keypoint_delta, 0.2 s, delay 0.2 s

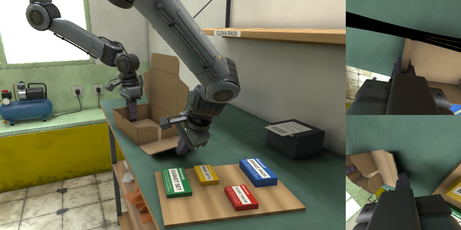R 21 350 705, -28 84 46, 44 54 -72, 0. L -170 348 1017, 1 100 0, 52 0 -85, 13. Base. Camera 378, 0 32 95, 100 1 0

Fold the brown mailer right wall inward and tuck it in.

R496496507460421564485492523 L500503501491501510505501488
